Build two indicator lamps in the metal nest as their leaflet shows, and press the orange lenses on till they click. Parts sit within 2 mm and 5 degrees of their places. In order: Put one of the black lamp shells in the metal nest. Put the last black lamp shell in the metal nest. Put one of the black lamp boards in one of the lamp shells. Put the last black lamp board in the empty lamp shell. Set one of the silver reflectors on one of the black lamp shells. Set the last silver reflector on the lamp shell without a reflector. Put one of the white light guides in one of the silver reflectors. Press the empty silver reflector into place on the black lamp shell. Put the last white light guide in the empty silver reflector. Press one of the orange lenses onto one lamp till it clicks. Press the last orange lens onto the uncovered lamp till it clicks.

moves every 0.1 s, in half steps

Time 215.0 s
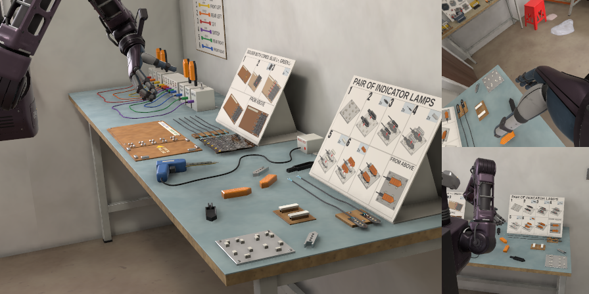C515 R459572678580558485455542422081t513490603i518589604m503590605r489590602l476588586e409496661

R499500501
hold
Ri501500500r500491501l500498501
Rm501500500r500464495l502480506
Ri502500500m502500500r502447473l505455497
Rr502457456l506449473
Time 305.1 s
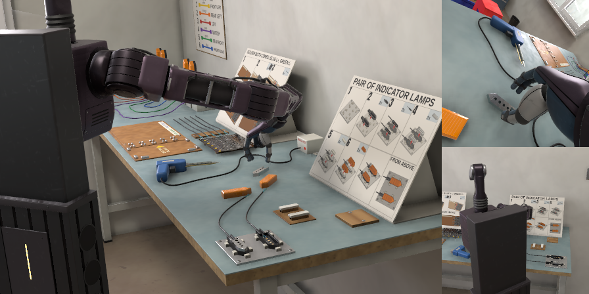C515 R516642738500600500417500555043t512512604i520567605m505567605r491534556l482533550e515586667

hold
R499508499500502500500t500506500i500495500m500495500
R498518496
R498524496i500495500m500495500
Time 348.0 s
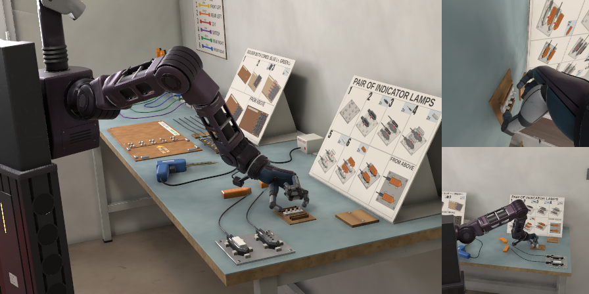C515 R532650653521567429596500529034t513508595i513571596m505536562r492534555l482533550e471562655

Rt500503500i501495498m500500498r500500498l500500498
Rt500499500i500501500m499500500r500500501l501500500
R500500500t500502499i500499500m500500499r500500499l501500500
R503500497500498497500t500497498i499504499m500500501r500500501l500500501
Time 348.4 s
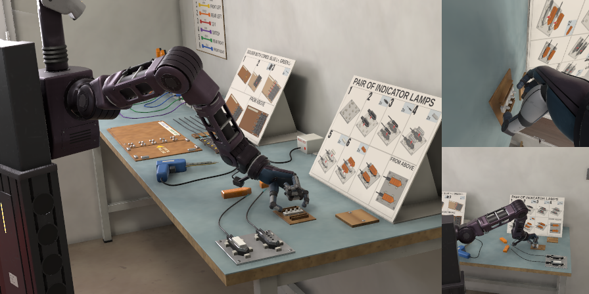C515 R532650652522567429596500529032t513509595i513570596m505537561r492534555l483533549e471562655

R504498493501496496500
R504498493501494496500r500500501
R503500494i500501500
R500504497
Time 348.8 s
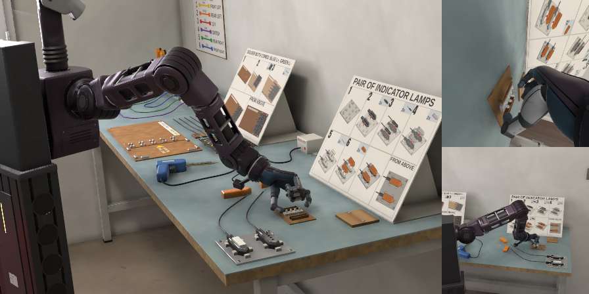C515 R533650651525567430595497532036t513506594i512572594m505537562r492534555l482533550e470562654

R500506500
R499506501
R499504501
R499504501
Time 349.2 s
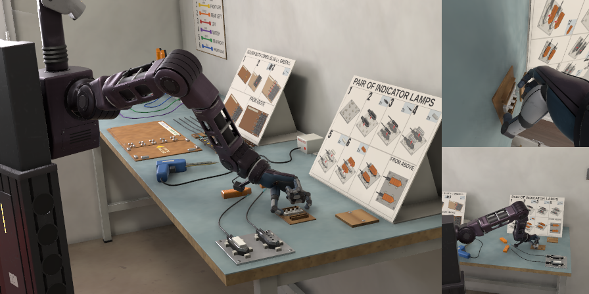C515 R533651651525567430595497532036t513506594i512572594m505537562r492534555l482533550e471564654

hold
R499502501
R499502501
R499502501t501500500
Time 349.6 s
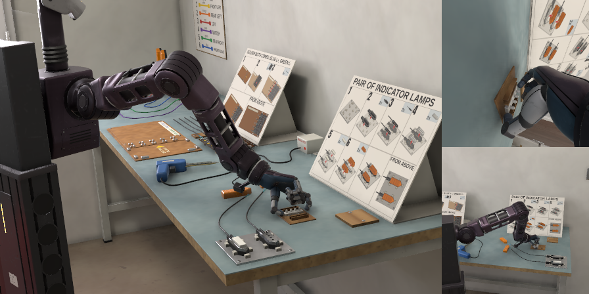C515 R533652651525567430595497532036t512506593i512572594m505537562r492534555l482533550e471565654

R499504501
hold
R500498500
hold
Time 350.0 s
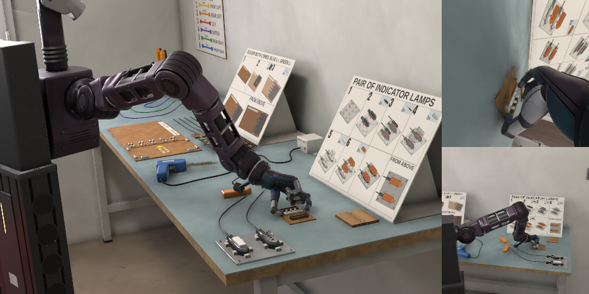C515 R533652651525567430595498532036t512506593i512572594m505537562r492534555l482533550e471565654

Rt502499501
R499500501
Rt502499501
hold
Rt501504497i500495497
R499502501500498500500
R499502501499498501500i501496498
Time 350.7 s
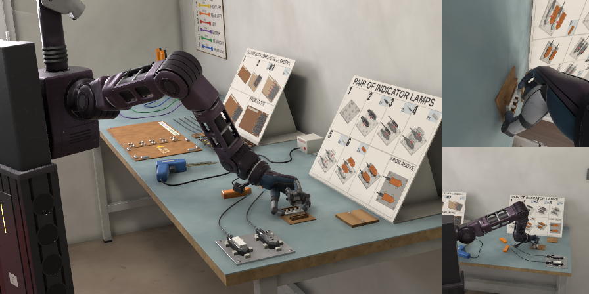C515 R533652651525567430595498532030t513510591i513568592m505537562r492534555l482533550e471565654

R500500500499500501500t501504499i501497499
Rt500502500i500499500
R499500501i500497499r500500499
R499502501t500505500i501494499m500500498r500500498l500500498
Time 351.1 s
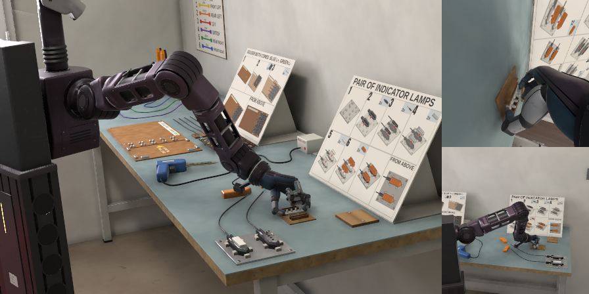C515 R533652650525567430595499532029t513511591i513567592m505537562r492534555l482533550e471565654

Rt500507500i501491498m500500497r500500497l501500498
Ri501492498
Rt501509498i501491498m500500497r500500498l501501498
Rt502509498r500500498
Rm500500497r500500498l500500498
Rr500500498l500500498
hold
Rm500500498r500500498l500500498
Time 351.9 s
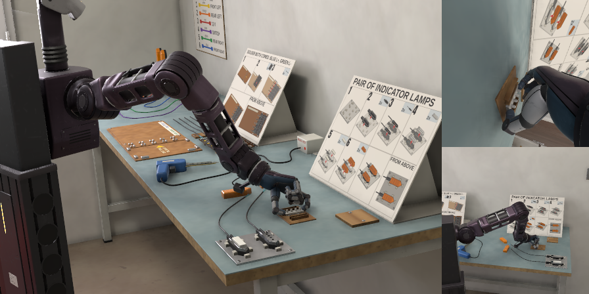C515 R533652650525567430595498532027t512512591i513566591m505537555r492534550l482534545e471565654

hold
hold
R500500500m500501498r500501499l500501499
R500498500
R499496501
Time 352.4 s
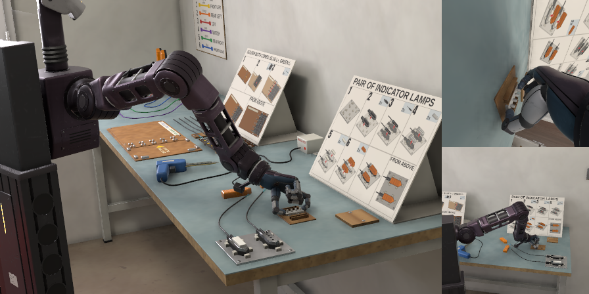C515 R533652650525567430595498532027t513512591i513566591m505538553r492535548l482534543e471564654

R499492501
R499490501r499501499l500501499
R499488501501500501500
R499486507507500504500
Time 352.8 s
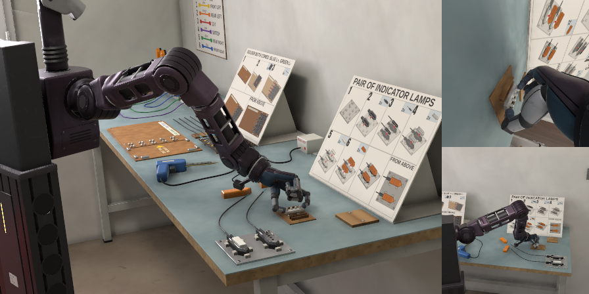C515 R533650651524568431595499532027t514512591i513566591m505538553r491535547l482535542e470563654

R499484513517500508500
R501488520530502511500
R501490525539504513500t500505499i501496499r500501500
R500494527542506513500t500499501i500498502m500499510r500498508l501497508
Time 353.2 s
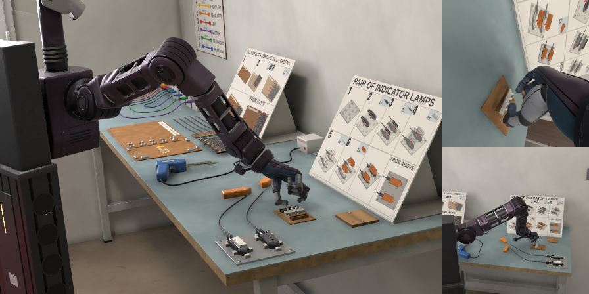C515 R533648655517584448595500530013t514522589i515556589m505538553r491536547l482535543e468557654

R501496520530504508500t500500501i500498502
Rt501501501i500497502r500499507
Rt500504500i500496501
Rt500505500i500496500
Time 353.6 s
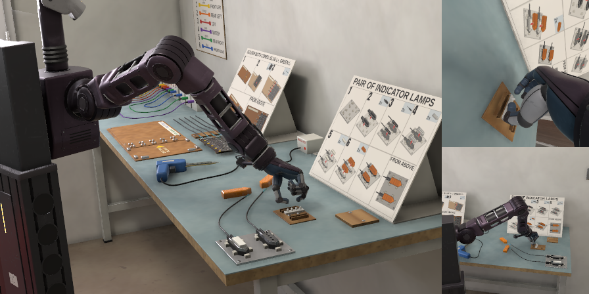C515 R533648657514589456596499529009t514523590i515553592m505537562r491534556l482532550e467556654

Rt500504500i500495500
Rt500503500i500495500
Rt500503500i500495500
Ri501495500
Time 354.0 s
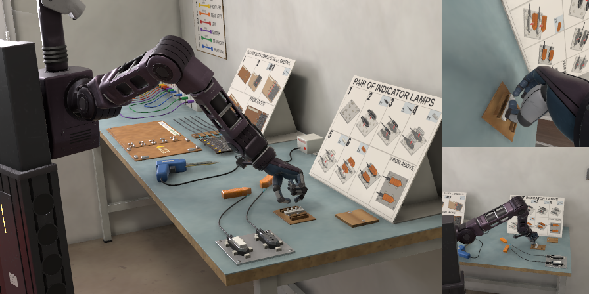C515 R533648657514589456596499529002t514527591i515547592m505537562r491534556l482532550e467556654

Rt500503500i501495500
Rt500504500i500496500
Rt500504500
Rt500502501i499501502
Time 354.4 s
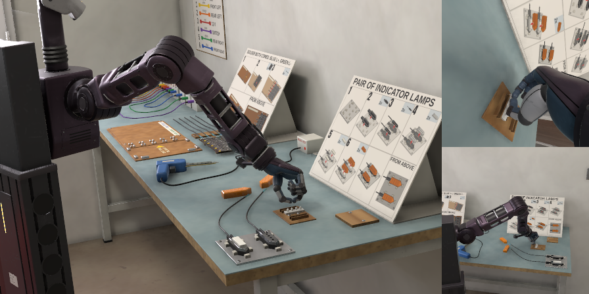C515 R533648657514589456596499529000t514531591i516543592m505537562r491534556l482532550e467556654

Rt500494507i498511509
Rt500476514i496529514
Rt499467512i496537509
Rt499470506i499531502
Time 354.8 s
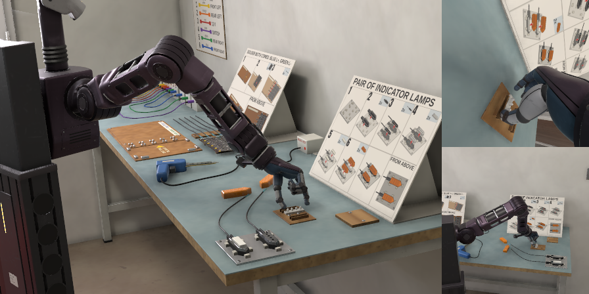C515 R533648658514589456596499529029t514513604i512571606m505537563r491534556l482532550e467556654

Rt498480500i501516498
Rt499489498i501508498
Rt500494498
Rt500496499
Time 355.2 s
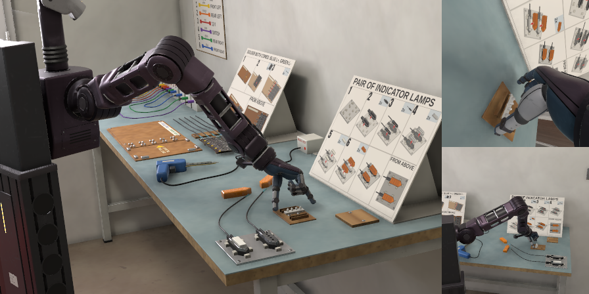C515 R533649657514589456596499529060t513491603i512589604m505537563r491534556l482532550e467556654

hold
R499490501501502499500t500516501i500484501
R499476501503508500500t500516501
R494468500505518497500t500513500i500486500
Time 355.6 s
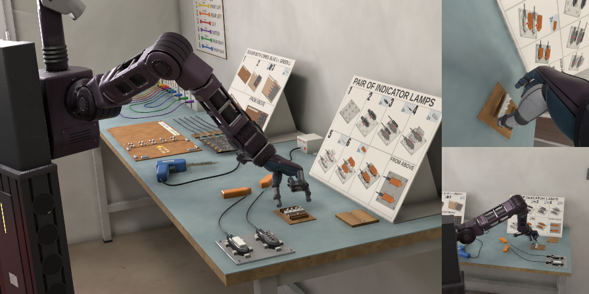C515 R533646657513589457596499526042t513502605i512576605m505537563r491534556l482532550e466554655

R492472500510532495500t500510499i500487500
R489480498514546494500t500507500i500494500
R489488498518554492500t500507500i500495500
R487494496518558492500i500497500e506504503
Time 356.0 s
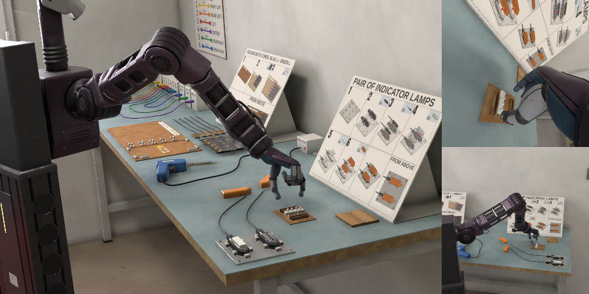C515 R531642657505593463600493495028t513511604i512566605m505537563r491534556l482532550e465551656

R487498496518560492500t499503500e506506503
R486498495516558491500t500499500i501499500e506510500
R484498497516558491500t500505500i501494500m500500499r500500499l500501499
R486498498519558490500t500502500i500499500m500499500r501500500
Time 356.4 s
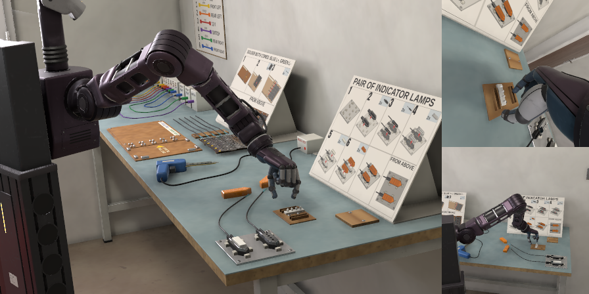C515 R527642656497598478584490446022t513515604i513561605m505537562r491534555l482533550e466552656

R486500495519560490500t500505500i500496500m500500499r500500499
R486500495518558492500t500500501i499502500m500500501r500500501l500500501
R484500497517554493500t500499500
R486502498515548492500t500499500
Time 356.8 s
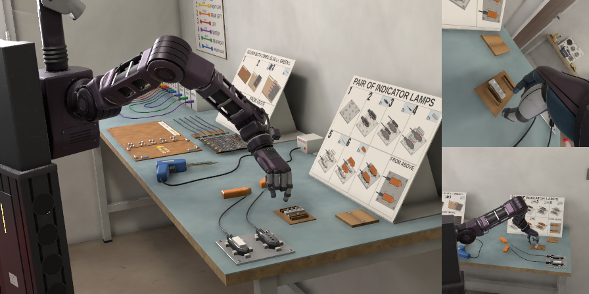C515 R524642655498600494553496415021t513516605i512562605m505536563r492534556l482533550e466555654

R487506499512540492500i500501500
R493508499508530497500e506510500
R496510499504520498500r500500499
R496512502503510500500m500500499
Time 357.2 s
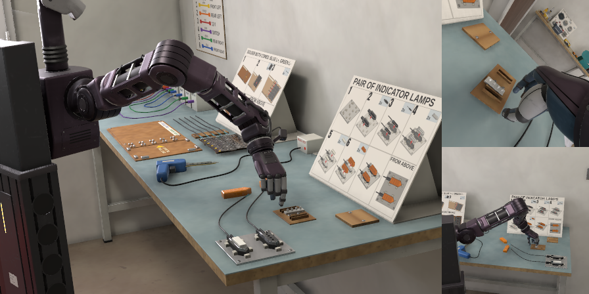C515 R523644655500600499535499406021t513516605i513563605m505536563r492534556l482533550e467558653

R499506501501504499500
hold
hold
hold
R497504503
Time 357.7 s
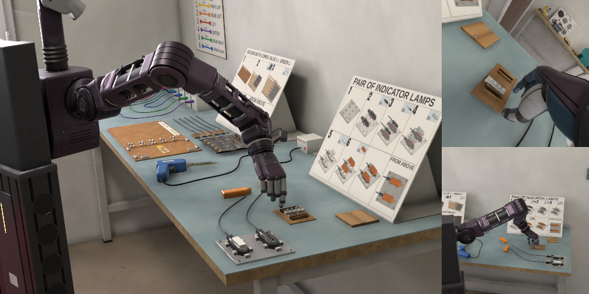C515 R523645655500600500533500406021t513516605i513563605m505536562r492534555l482533550e467558653

R496512504499498501500
R496516504
R496518504
R497514503
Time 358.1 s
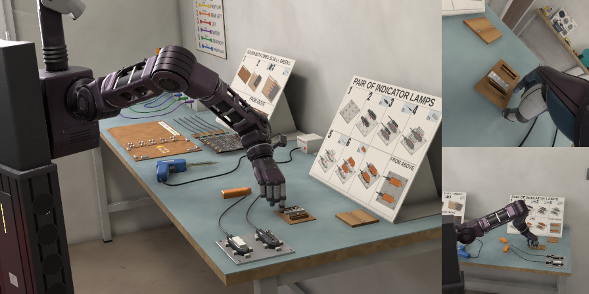C515 R522649656499600500534500406021t513516605i513563605m505536562r492534555l482533550e468561653

R500508503
R504504504
R507502504
R509500505
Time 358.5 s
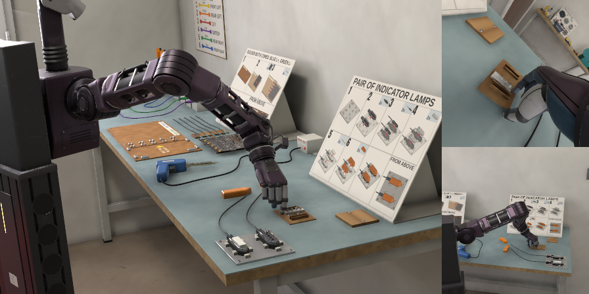C515 R523650656500600500534500406021t513516605i513563605m505536562r492534555l482533550e469563653

R509500505
R510498504
R510498504
R509500505e507510504
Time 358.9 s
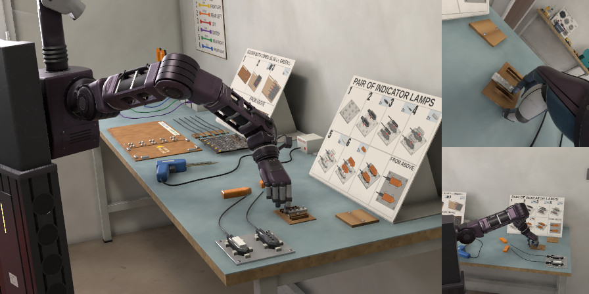C515 R526650657499600500534500406021t513516605i513563605m505536562r492534555l482533550e470565652

R510500507e508500509
R509498505e508500509
R507498504e506498508
R504498501e504502504
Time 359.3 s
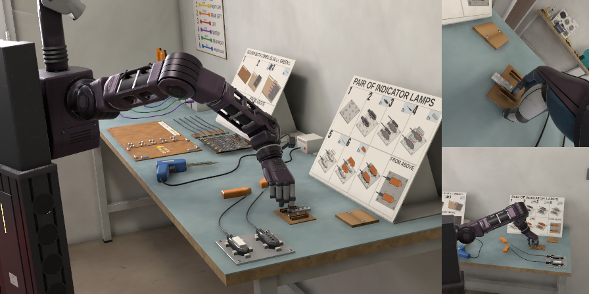C515 R528650658500600499534500406021t513516605i513563605m505536562r492534555l482533550e471565654

R501498501
R499496501
R496492502
R497484500
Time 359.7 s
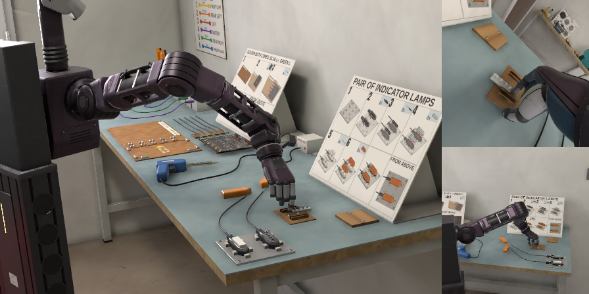C515 R528649658500600500534500406021t513516605i513563605m505536562r492534555l482533550e471564655

R501476499
R513476498
R524482497
R535492497e513510512
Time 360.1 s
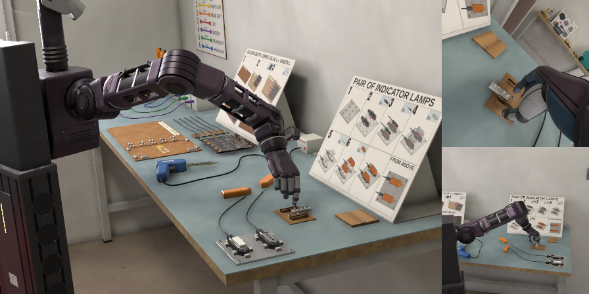C515 R531645657499600500534500406021t513516605i513563605m505536562r492534555l482533550e471563655

R541498496e521512521
R540500498e519518517
R532504497
R521506497
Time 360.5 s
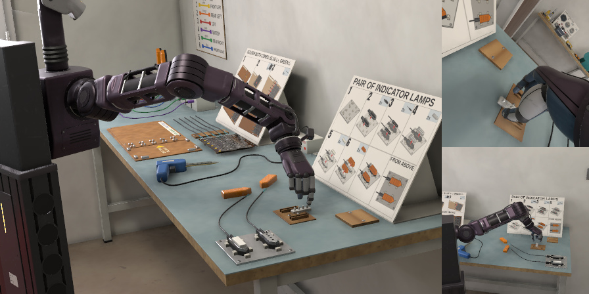C515 R540645656499600500534500406021t513516605i513563605m505536562r492534555l482533550e475567659

R510506498
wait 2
R499498501
hold
R499500501t500504500i500496500
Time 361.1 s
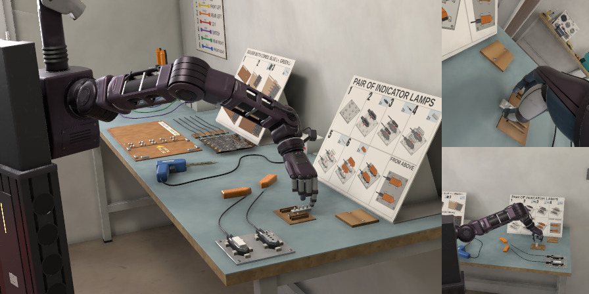C515 R541646656500600500534500406021t513516605i513563605m505536562r492534555l482533550e476568659

R497504503t500505499l500500499
R497508506t500503500
R499510504501502499500t500504499i500496499
R499510501t500501500i500499500
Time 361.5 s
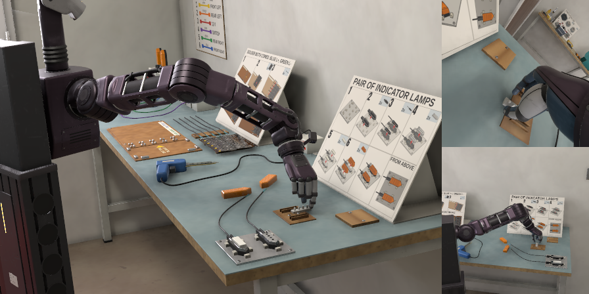C515 R541648656500600500533500406014t513521604i513558605m505536562r492534555l482533550e477569659

R497510500t501505499i501494499m500500499r500500499
R497508500t500501500i500498500m500500501r500500501
R499506501t501506499i501494499m500500499r500500499l501500499
R499506501t499497501i499503501m500500501r500500501l501500500
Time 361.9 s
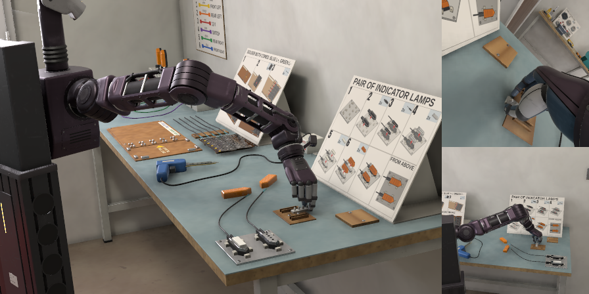C515 R541650656500600500533500406009t513524604i513555604m505536562r492534555l482533549e477571660

R499504501l500500501
R499502501
R497502500t500498500i500502500
R497502500
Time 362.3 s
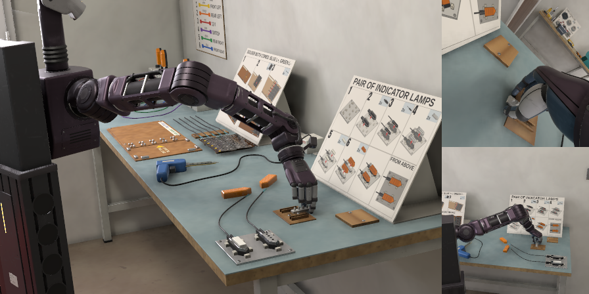C515 R541651656500600500533500406014t512521604i513558605m505536562r492534556l482533550e477571660

R497502500
R499502501
R499498501
hold
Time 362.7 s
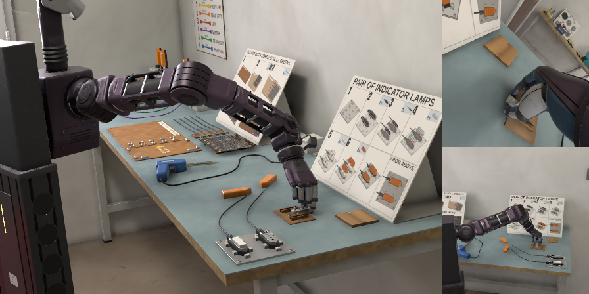C515 R541651656500600500533500406015t513520604i513558605m505536562r492534556l482533550e477571660

hold
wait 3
R496500502497500500500t500503500i499497500
R496502502496500499500t500505500i500496500
Ri500495500
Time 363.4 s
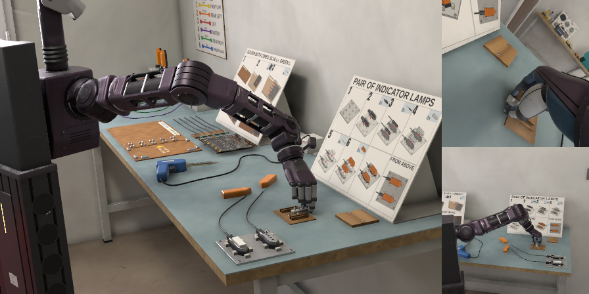C515 R541651657501600498533498406012t513522604i513556605m505536562r492534556l482533550e478571660

Rt500505500i500495500
Rt500504500i500495500
Rt500505500i500495500
Rt500506500i501495500
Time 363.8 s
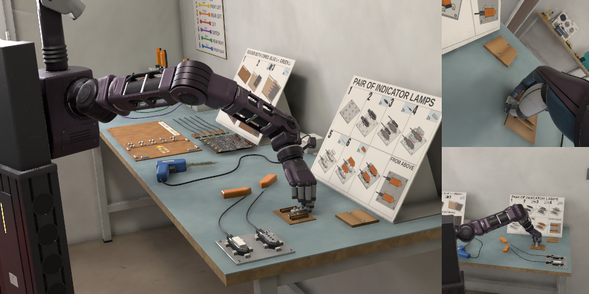C515 R541651657501600499533498406007t512524605i513551606m505536562r492534556l482533550e478571660

Rt500507500i501495500
Rt501505499i501497499
Rt501509497i501493497m500500498r500500498l501500498
Rt501511496i501491496m500500497
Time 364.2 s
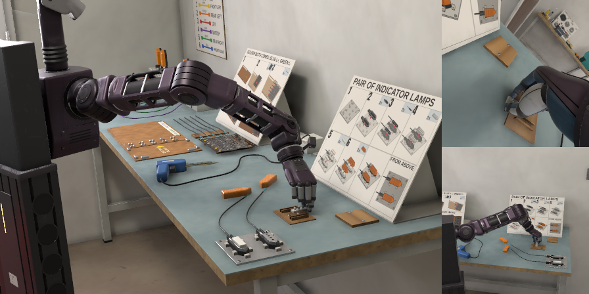C515 R541651657501600499533498406005t512525605i514548605m505536561r492534555l482533549e478571660

Rr500500497
Rt501512497i501491498m500500497l500500498
Rr500500498
Rm500500497r500500498l500500498
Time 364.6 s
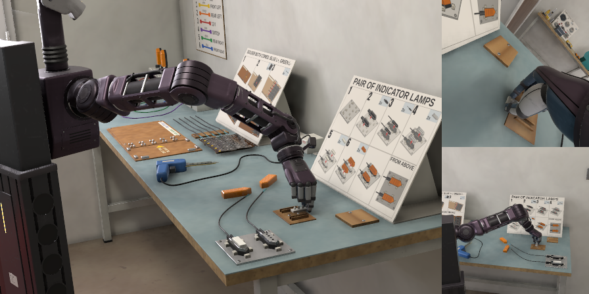C515 R541651657501600499533498406005t512525605i513548606m505536558r492534552l482533547e478571660

hold
Rm500500497r500500498l501501498
R497502500
R497500500m500500498r500500498l500500498
R497498500
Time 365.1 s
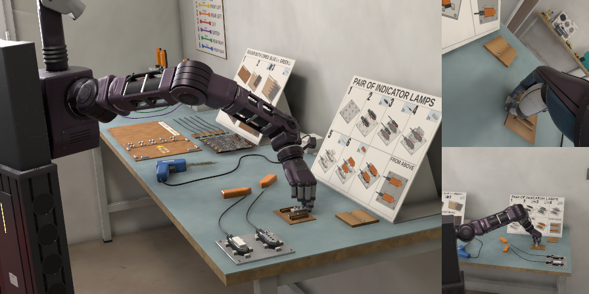C515 R541651657501600498533498406005t513526605i513548606m506537555r492534549l482534544e478571660

R497496500i502490496m500501498r500501498l500500498
R499492501
R499490501
R497488500
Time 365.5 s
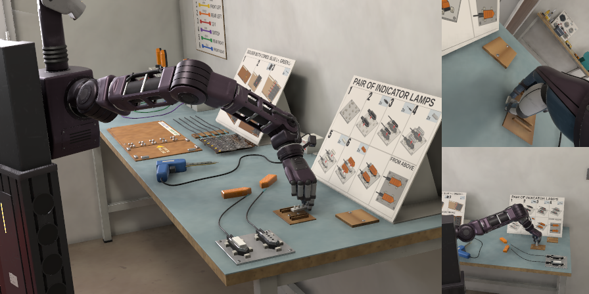C515 R541649656501600498533498406005t512526605i514548606m506538553r492535548l482534543e477570660

R494488500r499501499l500501500
R490490502
R485492505
R479494505
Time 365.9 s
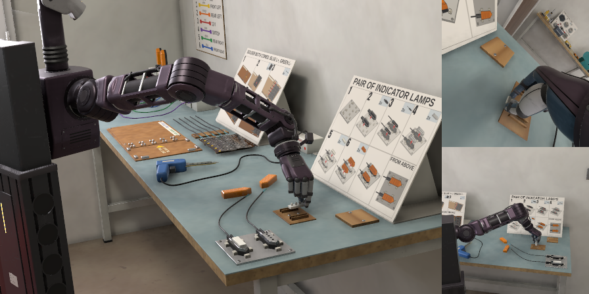C515 R539647657501600498533498406005t512526605i514548606m506538553r491535547l482535543e476569659

R476496506
R479498505
R482500505
R486500504
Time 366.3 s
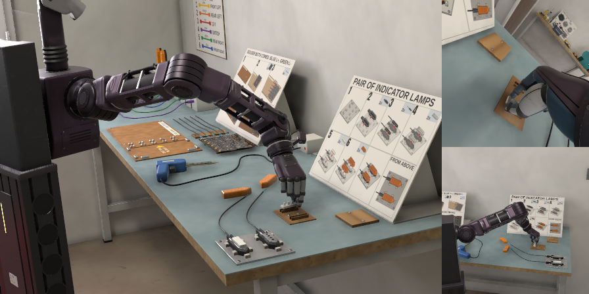C515 R535647658501600498533498406005t512526605i514548606m506538553r491535547l482535543e474566657

R492500503
hold
hold
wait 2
R497498500
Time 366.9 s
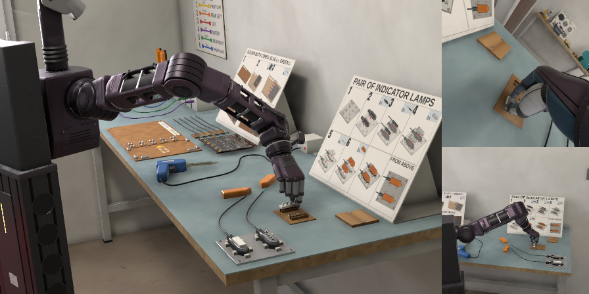C515 R534648658501600498533498406005t512526605i514548606m506538553r491535547l482535543e474566657

hold
R497498500
Rt502511497r500501499
hold
hold
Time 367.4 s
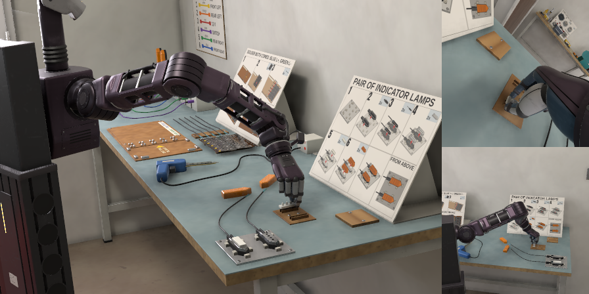C515 R534648658501600498533498406005t513526605i514548606m506538553r491536547l482535543e474566657

R499500501499504499500
R499500501499510499500e508502509
R499502501500512500500
R499502501e508498512
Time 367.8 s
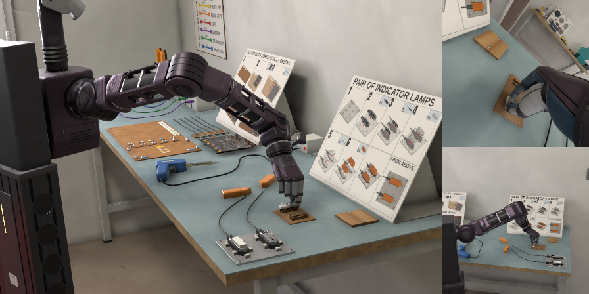C515 R534648658501600498528498404005t513526605i514548606m506538553r491536547l482535543e475566659

R499504501e508496512
R499502501
hold
R497502500
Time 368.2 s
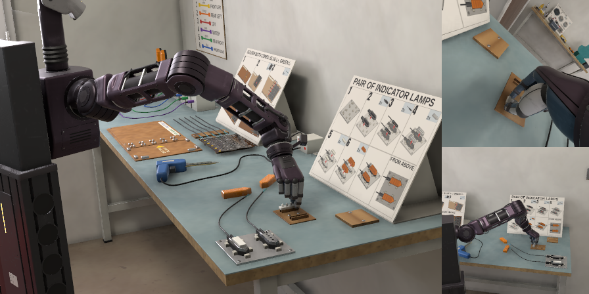C515 R534649658501600498527498404005t513526605i514548606m506538553r491536547l482535543e476565660

hold
R499502501
R499498501
hold
hold
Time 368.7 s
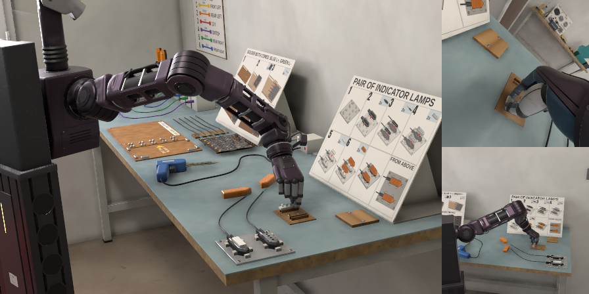C515 R534649658501600498527498404005t513526605i514548606m506538553r491536547l482535543e476565660

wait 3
Rt501507498i501494498
Rt500501500i500499500
Rt500498500i500502500
Rt500496500i500504500
Rt500493499i499509499m500500501r500499501l500500501
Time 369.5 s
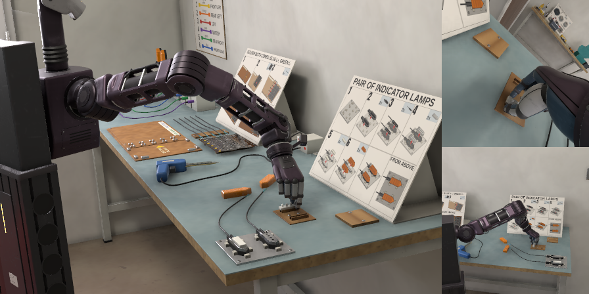C515 R534649658501600498527498404010t513523605i514552606m506538553r491536547l482535543e476565660

Rt500482499i499520499m500500503l501498502
Rt500477500i499526500m500500505r500498505l500498504
Rt500483500m500500505r500499504l500499503
Rm500500505
